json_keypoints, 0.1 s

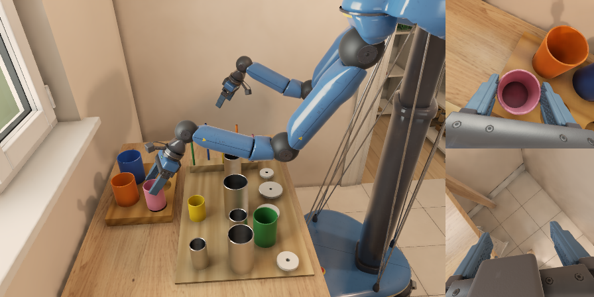R 660 -215 884, 49 0 -87, -12 -99 -6, 94. L 663 457 883, 48 41 -78, 65 -76 0, 65. Base. Camera 95 1162 1587, 33 -77 -55, -93 -36 -5
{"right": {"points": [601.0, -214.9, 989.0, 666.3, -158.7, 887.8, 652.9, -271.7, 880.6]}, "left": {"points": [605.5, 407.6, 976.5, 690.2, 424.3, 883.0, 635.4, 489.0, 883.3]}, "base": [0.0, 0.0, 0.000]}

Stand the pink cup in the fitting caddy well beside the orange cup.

{"left": {"points": [605.1, 407.5, 966.1, 686.7, 428.0, 872.7, 638.2, 485.3, 873.0]}}
